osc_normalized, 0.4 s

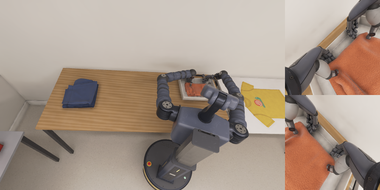R 724 -108 39, -21 3 -98, 78 61 -15, 37, tips 15 21 124, 21 73 125, 4 73 125, -12 74 122, -28 76 109. L 670 40 40, -14 -17 -98, -99 -3 15, 39, tips 15 -20 124, 21 -74 125, 4 -74 125, -13 -74 122, -27 -75 110. Base. Camera -466 258 1152, 58 14 -80, 33 -94 7

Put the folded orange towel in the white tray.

[-0.010, -0.008, 0.136, 0.006, -0.029, -0.013, 0.22, 0.000, 0.000, 0.000, 0.000, 0.000, 0.000, 0.000, 0.000, 0.000, 0.000, 0.000, 0.000, 0.000, 0.000, 0.000, -0.012, 0.004, 0.143, 0.022, -0.027, -0.001, 0.20, 0.000, 0.000, 0.000, 0.000, 0.000, 0.000, 0.000, 0.000, 0.000, 0.000, 0.000, 0.000, 0.000, 0.000, 0.000, 0.000, 0.000, 0.000]
